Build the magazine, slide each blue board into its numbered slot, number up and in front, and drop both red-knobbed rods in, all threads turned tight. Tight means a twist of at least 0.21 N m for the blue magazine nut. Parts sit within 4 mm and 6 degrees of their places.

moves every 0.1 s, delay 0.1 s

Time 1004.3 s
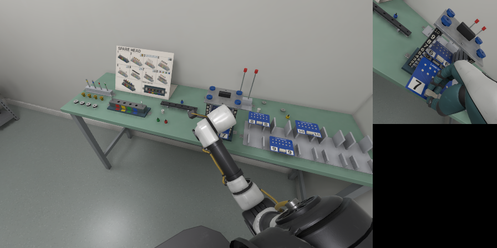C545 R536639374502600505529495596009t514534624i523558625m506558625r490542556l478541551e558629284 E472545

R503497514t500514496r500501500
R501498507
hold
hold
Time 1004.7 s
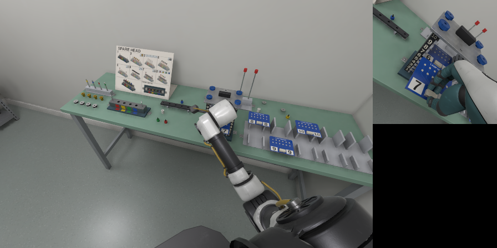C546 R538639379502600505529495596009t514534624i523557625m506558625r490543556l478541551e558627287 E472545

hold
R500498502501502499500
R501498506501503499500
R502498510
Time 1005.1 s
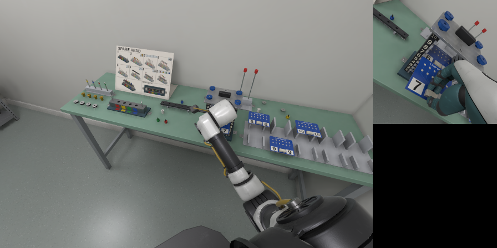C545 R538639380502600505530494595009t514533624i523557625m506558625r490543556l478541551e557627288 E472545

R502499511501501500500
R503501513503501499500
R504503514506501498500
R504502513507500498500
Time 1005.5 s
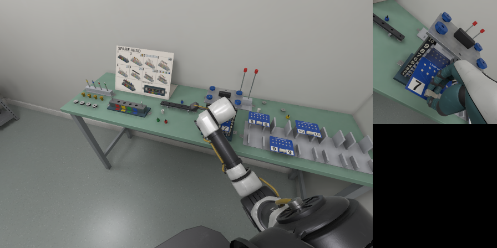C546 R539640385503600508532492594009t514533624i523557625m506558625r490543556l478541551e556627289 E472545

R503501510506500498500
R502500505
hold
R499498500
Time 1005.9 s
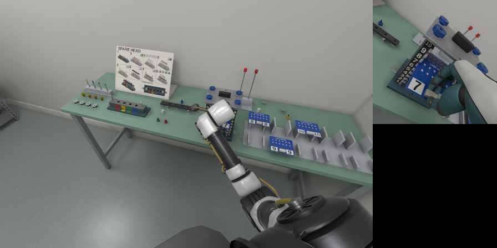C546 R540641389505599514532485594009t514533624i523557625m506558625r490543556l478541551e556627289 E472545

hold
R499498499
hold
R499498499501500500500t501511496i500495498m500495498
R500497499505499499500t500504499i500498499m500498499
